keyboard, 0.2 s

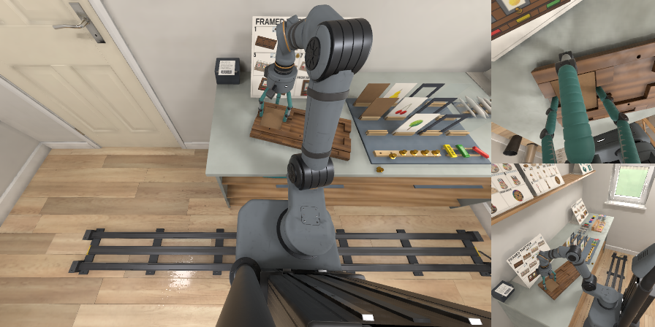R 128 544 545, 0 100 -1, 98 0 22, 106. Base. Camera 565, 0 89 47, 100 0 0

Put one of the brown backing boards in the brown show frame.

> z14
